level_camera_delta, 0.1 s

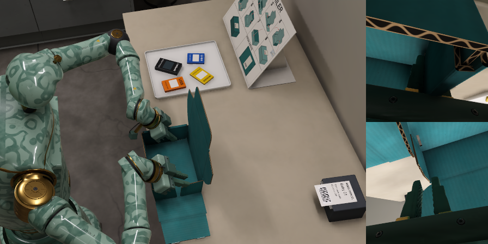R -21 1383 855, 70 69 20, -20 -8 98, 16. L -64 1457 1084, 50 86 11, -20 -1 98, 11. Base. Camera 1483, -1 79 62, 100 2 0

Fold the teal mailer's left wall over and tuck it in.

R487502445507496515495 L499513503507500499514 B500500500
